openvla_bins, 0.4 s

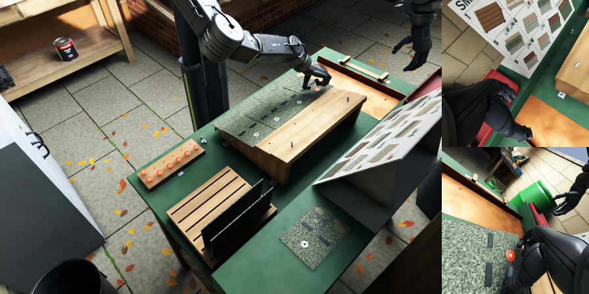R 348 -214 1070, 20 73 65, 98 -20 -8, 25, tips 13 13 91, 13 65 91, 5 37 61, -8 34 54, -18 33 49. L 588 -285 956, -15 42 90, -34 -87 35, 60, tips 12 -3 105, 18 -75 105, 3 -76 105, -10 -76 102, -23 -76 91. Base. Camera 1625, -8 -64 -76

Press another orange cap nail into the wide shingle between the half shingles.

72 146 111 135 151 154 52 129 132 127 129 124 128 128 128 128 128 128 128 128 128 129 128 128 128 128 128 128 190 128 128 128 128 128 128 128 128 128 128 128 128 128 128 128 128 128 128
